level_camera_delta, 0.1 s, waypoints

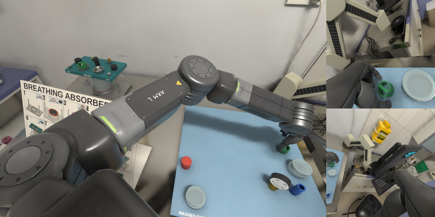R 535 67 -55, 0 100 0, 66 0 75, 96, tips 15 -12 123, 21 106 124, 4 106 125, -13 107 122, -28 104 102. L 459 510 311, 0 100 0, -90 0 -44, 36, tips 15 -11 124, 15 -81 125, 7 -43 74, -10 -40 66, -22 -39 59. Base. Head 41 45. Camera 549, 0 71 71, 100 0 0

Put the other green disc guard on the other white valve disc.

R500500500500500500500t500500500 L500509500500500500495t500497500i500505500m500500499r500499499l500499500 B500500500
